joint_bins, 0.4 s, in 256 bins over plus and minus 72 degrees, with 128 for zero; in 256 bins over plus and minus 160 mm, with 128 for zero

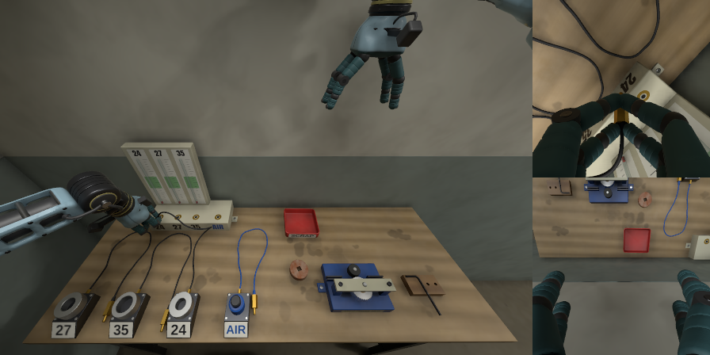R joints 140 13 -132 42 -39 110 109, 532 -203 457, 0 0 -100, 0 100 0, 112, tips 19 -66 131, 19 66 131, -19 66 131, -19 -66 131. L joints 86 82 -94 118 -109 69 77, 475 361 109, 34 4 -94, 74 60 30, 0, tips 19 4 129, 19 -6 130, -19 -8 131, -19 9 131. Torso joints 723. Base. Camera 138 0 581, 75 -1 -66, -1 -100 0

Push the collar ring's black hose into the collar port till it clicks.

128 128 128 128 128 128 128 255 128 128 128 128 128 128 128 128 128 128 128 128 126 137 130 125 138 112 138 0 128 128 128 128 128 128 128 128 128 128 128 128 128 128 128 128
